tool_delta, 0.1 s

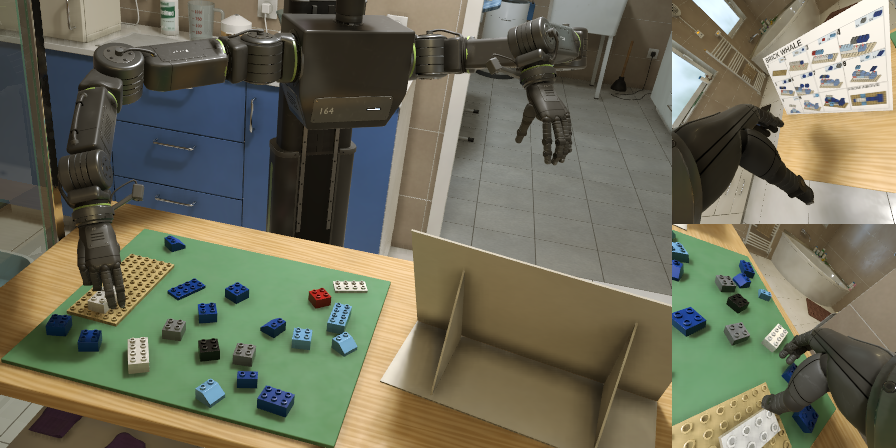R -307 667 948, 8 100 5, 34 1 -94, 53, tips 13 6 104, 20 72 105, 5 72 105, -9 33 55, -18 32 50. L 411 439 1183, 0 100 0, -36 0 93, 81, tips 13 10 103, 18 -89 104, 3 -90 105, -11 -90 102, -24 -88 86. Base. Camera 742, 4 47 88, 100 -9 0

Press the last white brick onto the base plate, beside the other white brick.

R506525499494505543499t500500500i500500500m500500500r500500500l500500500 L500500500500500500500
